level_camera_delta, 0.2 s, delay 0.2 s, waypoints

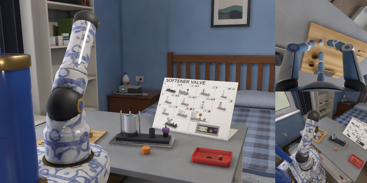R -285 454 1287, 0 100 0, -91 0 42, 38, tips 0 -27 147, 23 13 147, -24 13 147. Base. Camera 510, 0 19 98, 100 2 0

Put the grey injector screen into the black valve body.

R501511501501500500490t500506500i495497500m505498500 B500500500
